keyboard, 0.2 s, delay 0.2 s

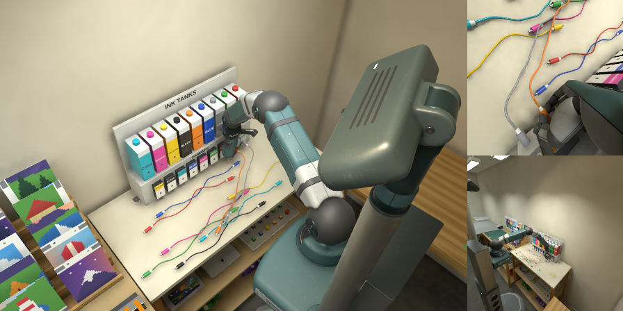R 19 1157 1093, 30 74 60, -51 66 -55, 1, tips 19 34 106, 19 54 108, 6 45 62. Base. Camera 1197, 0 74 68, 100 -1 0

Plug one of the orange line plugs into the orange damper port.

> w1 x1
